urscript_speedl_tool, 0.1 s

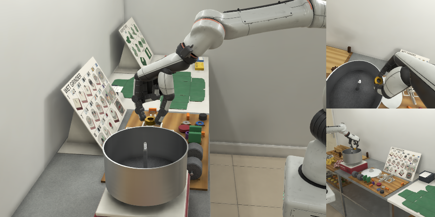R -32 463 980, -9 98 -18, -91 -1 41, 14, tips 22 41 177, 22 89 178, 10 64 89, -14 61 79, -31 59 72. Base. Camera 1541, 0 41 91, 100 -1 0

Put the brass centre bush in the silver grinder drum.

speedl(in_tool([0.172, -0.030, 0.070, 0.06, 0.00, -0.34]), a=5)
rq_move(254)
set_thumb([0.000, 0.000, 0.000])
set_index([0.000, 0.000, 0.000])
set_middle([0.000, 0.000, 0.000])
set_ring([0.000, 0.000, 0.000])
set_little([0.000, 0.000, 0.000])
set_base([0.000, 0.000, 0.00])
